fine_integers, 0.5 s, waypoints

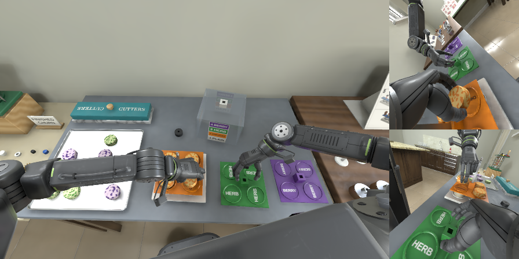R 301 -256 58, -45 14 -88, 30 95 0, 53, tips 12 6 104, 20 72 106, 6 72 105, -9 34 55, -18 34 49. L 330 -55 100, 14 0 -99, 0 100 0, 44, tips 13 -10 104, 20 -66 105, 5 -67 105, -8 -34 51, -18 -34 47. Base. Camera 126 -21 655, 58 -14 -80, -24 -97 0
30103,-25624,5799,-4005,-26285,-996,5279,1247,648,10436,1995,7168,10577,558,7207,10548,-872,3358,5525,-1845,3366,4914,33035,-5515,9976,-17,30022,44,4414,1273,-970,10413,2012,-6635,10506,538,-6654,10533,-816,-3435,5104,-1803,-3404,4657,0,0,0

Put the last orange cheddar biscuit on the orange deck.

30065,-25534,5840,-4016,-26292,-977,5284,1254,658,10438,1992,7188,10577,554,7226,10550,-876,3361,5485,-1834,3369,4883,33234,-5937,8735,-32,29984,-39,2868,1278,-1423,10372,2002,-6412,10479,532,-6410,10501,-820,-3445,5079,-1785,-3407,4666,1,-4,-3
